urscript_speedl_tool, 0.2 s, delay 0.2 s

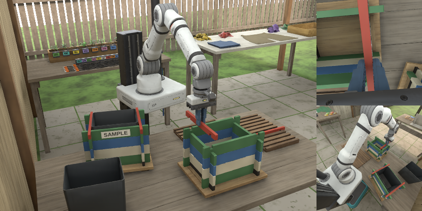R 156 583 1109, 0 100 0, -92 0 -39, 11. Base. Camera 880, -1 41 91, 100 3 0

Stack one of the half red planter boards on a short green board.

speedl(in_tool([0.002, 0.001, 0.052, 0.00, 0.00, 0.00]), a=5)
rq_move(254)
set_base([0.000, 0.000, 0.00])
